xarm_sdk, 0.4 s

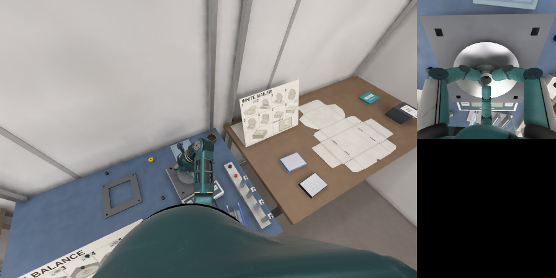R 464 -39 76, 2 2 -100, -29 -96 -3, 24, tips 0 -21 136, 17 10 136, -17 10 136. Base. Camera 100 -22 839, 56 -18 -81, -30 -95 0
arm.set_servo_cartesian([463.6, -38.9, 76.1, -178.6, -0.6, -16.7])
arm.set_gripper_position(136)
arm.move_thumb(0.0, -20.6, 135.6)
arm.move_index(17.2, 9.9, 135.9)
arm.move_middle(-17.4, 10.0, 135.6)
base.move(0.0, 0.0, 0.0)

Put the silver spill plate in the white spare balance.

arm.set_servo_cartesian([463.1, -38.7, 65.0, -178.6, -0.6, -16.7])
arm.set_gripper_position(53)
arm.move_thumb(0.0, -9.6, 128.1)
arm.move_index(1.6, 1.2, 124.4)
arm.move_middle(-2.4, 3.0, 125.6)
base.move(-0.1, 0.0, 0.0)
